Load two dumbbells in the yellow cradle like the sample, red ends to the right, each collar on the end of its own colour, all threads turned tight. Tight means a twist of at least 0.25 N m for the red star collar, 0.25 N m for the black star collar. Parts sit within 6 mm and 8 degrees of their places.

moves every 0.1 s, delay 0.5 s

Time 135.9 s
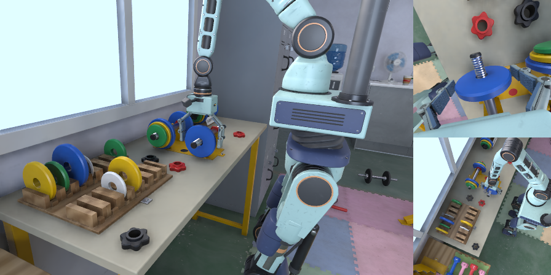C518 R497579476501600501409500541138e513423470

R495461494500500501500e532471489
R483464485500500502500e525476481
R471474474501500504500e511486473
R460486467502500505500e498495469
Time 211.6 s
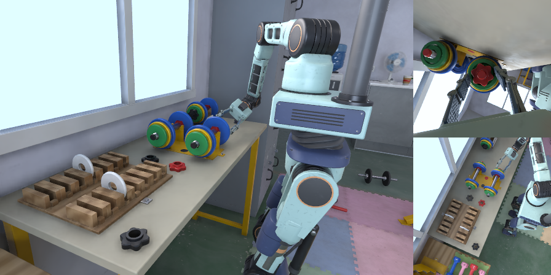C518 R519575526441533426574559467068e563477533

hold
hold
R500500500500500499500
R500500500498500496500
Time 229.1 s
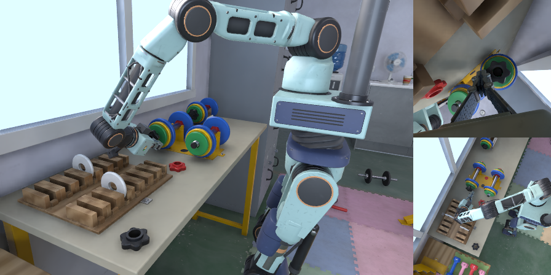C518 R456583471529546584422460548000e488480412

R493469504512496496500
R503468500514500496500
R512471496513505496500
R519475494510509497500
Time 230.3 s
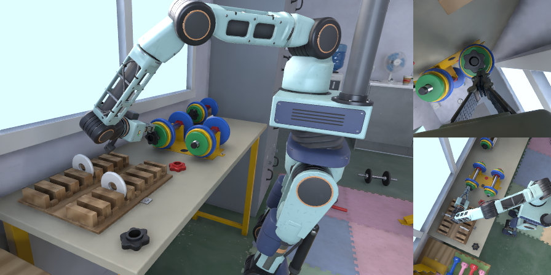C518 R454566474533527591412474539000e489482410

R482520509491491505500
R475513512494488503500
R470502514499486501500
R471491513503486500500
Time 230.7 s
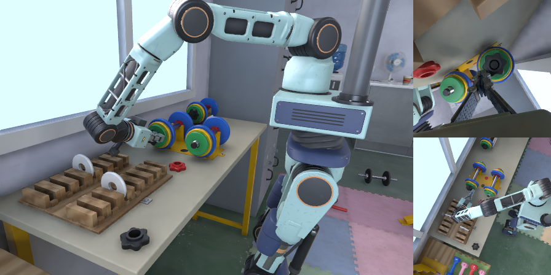C518 R459577471539541582418474552000e487481414

R477482510507489499500
R483475507510492497500
R494469504513496496500
R504469500513500495500
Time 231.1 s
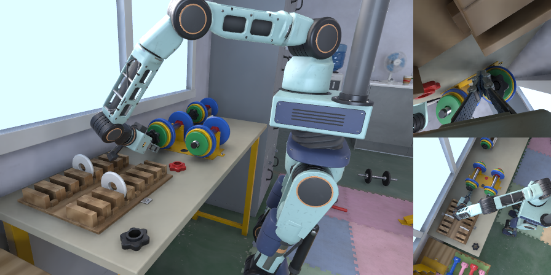C518 R451585475525552582413475542000e487480416

R513471496512505496500
R519475493510509497500
R526486491506513498500
R529496491503513500500
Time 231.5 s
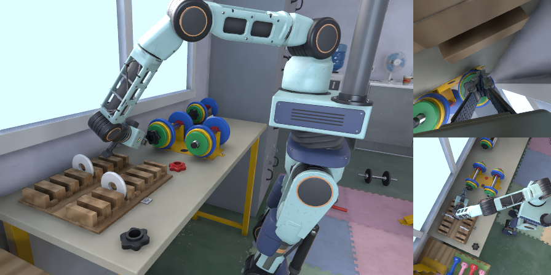C518 R442577479514542590407474526000e488481412

R519501494501508500500
R507501497
R500501500500501500500
hold
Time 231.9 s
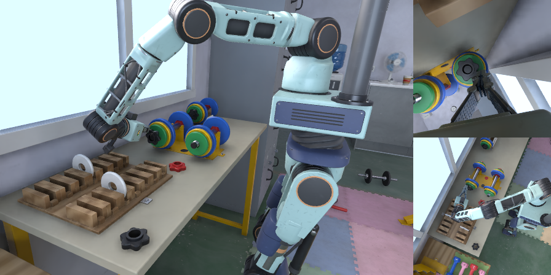C518 R448566477524526593408475531000e489482410

hold
hold
hold
R510508496497505502500
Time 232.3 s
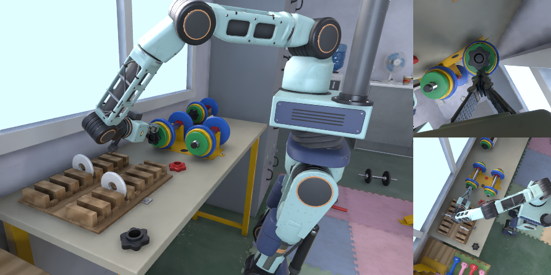C518 R455566475533525591412474539000e489482410

R519517492493509504500
R515526493490507505500
R506531497488504506500
R496533501488499507500
R489529505489495506500
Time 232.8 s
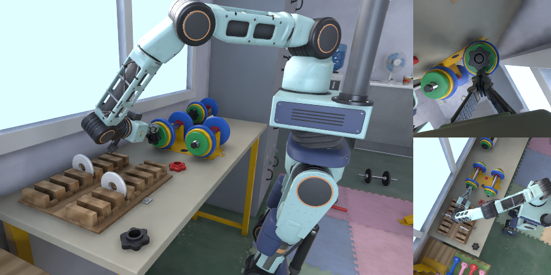C518 R455566475534526591412474540000e488482411

R481520509491491504500
R474512513494487503500e500496501
R470501514499486502500e502499494
R472490513504487500500e503501492
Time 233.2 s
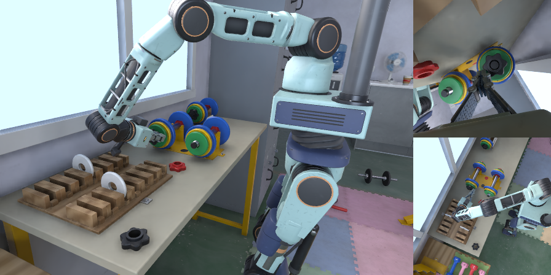C518 R460577472539542582418474552000e487480414

R478481510508489498500
R484474507510492496500
R494468504513496496500
R505470500513501496500
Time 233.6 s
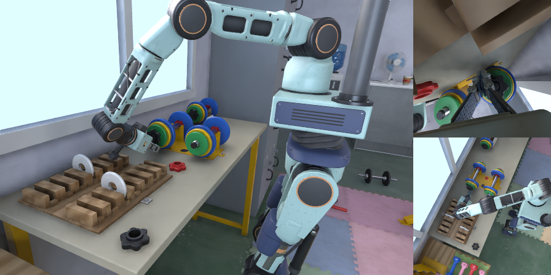C518 R451585476524552582413475542000e487479415

R514472496512506496500
R520476493509509497500
R527486490506512498500
R530498489502514500500
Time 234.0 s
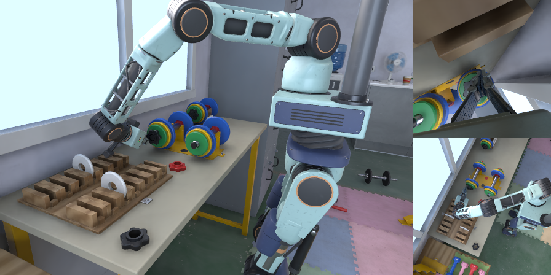C518 R442577480514541590407474526000e488481411

R528511489497513502500
R524519490493511504500
R515525493490508505500
R505531497488504506500
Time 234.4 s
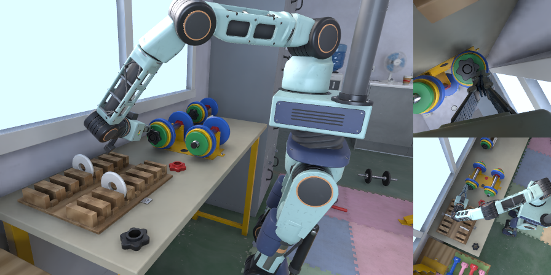C518 R449566478524526593408475531000e489482408

R495532502488499506500
R488529506489494506500
R480520510491490505500
R474511512495488503500
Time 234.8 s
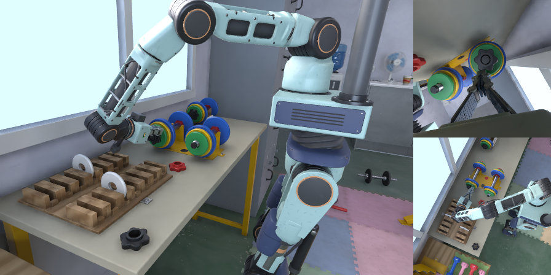C518 R460571474539533586416474548000e488481411

R470499514500487501500
R472490513504487500500
R478481509508489498500
R485474506511491496500
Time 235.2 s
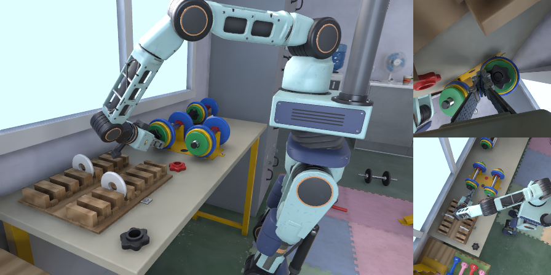C518 R458584475532549581417475549000e487479414

R495468503512496493500
R504469499512502491500
R513473495510507490500
R521477492507511490500
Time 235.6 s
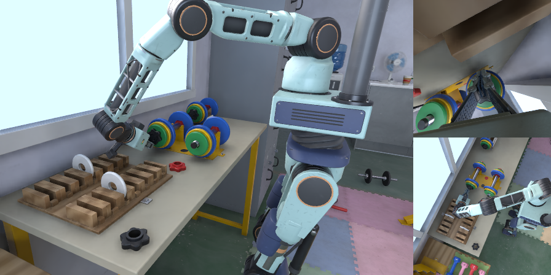C518 R446583480517549586409474533000e488480413

R527487490502513491500
R529499490498515493500
R525509490496513495500
R519511492495510497500
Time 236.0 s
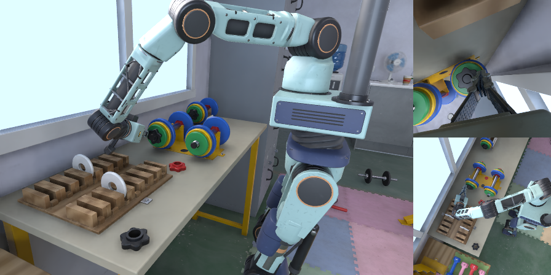C518 R444570481519532593406479526000e488482410

R510500495498504499500
R500487500501498500500
R491486503497495499500
R486492505492495497526
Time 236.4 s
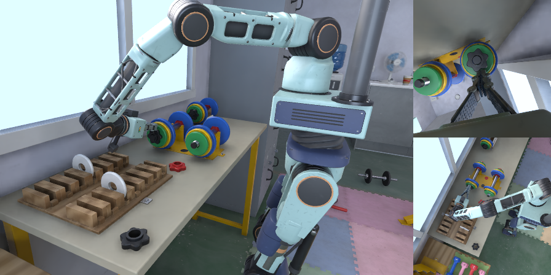C518 R455566477540528588411490544000e487484414

R484497506489496497500
R484499506489495497540
R490499503494496498540
R497500501498499500540
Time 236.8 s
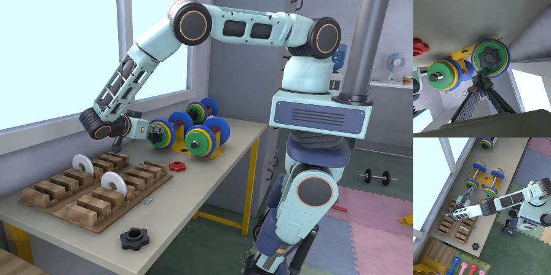C518 R458565475542529586412493546000e488479414

R499501500500500500538
R500500500500500500500
hold
hold
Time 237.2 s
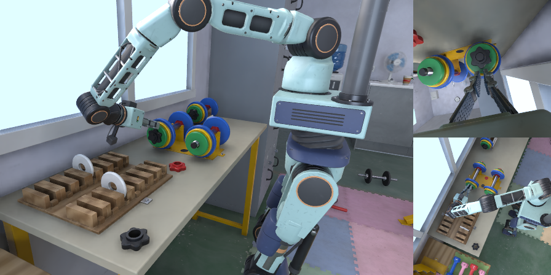C518 R451563478538540583408503540023e487474418

hold
hold
hold
R501506500501500503500
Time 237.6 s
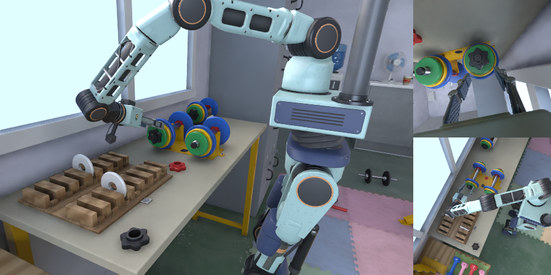C518 R451563478538541583408504540068e487473418

R502512500503500506500
R502519499504501507500
R500523499503501508500
R500522500502500505500
R499515501
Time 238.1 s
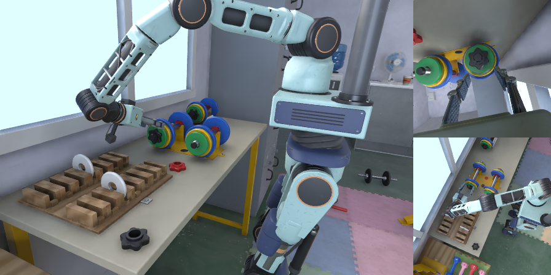C518 R451564477537541583408502540068e487474418

R499509500
R500503500
hold
R500499500500500500467
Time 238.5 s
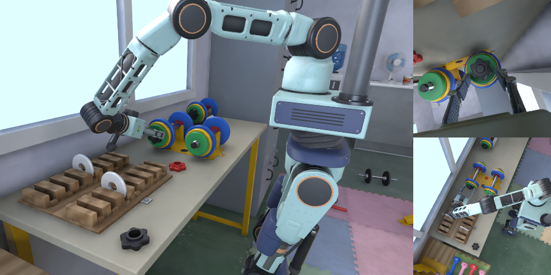C518 R452573477534540585409491541068e487480416

hold
hold
hold
hold
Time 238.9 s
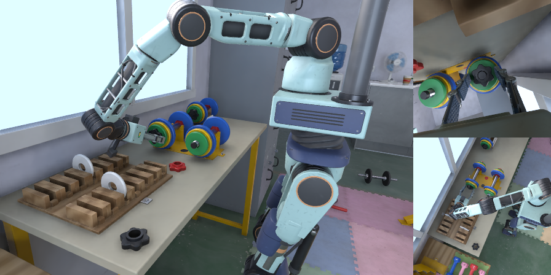C518 R452575477534540585409491540068e487483416

hold
R500500500500500501500
R500500500501500504500
R500500500503500507500
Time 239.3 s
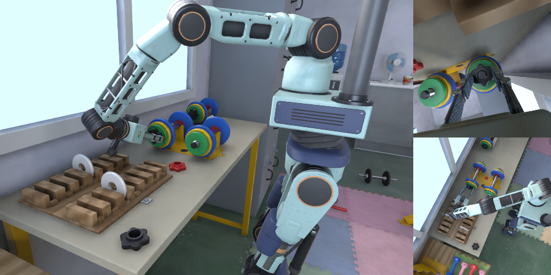C518 R452575477534540585409491540052e487483416

R500500500505500511500
R501500500506500513500
R501500499506500514500
R501500499506500514500
R500500499506500514500
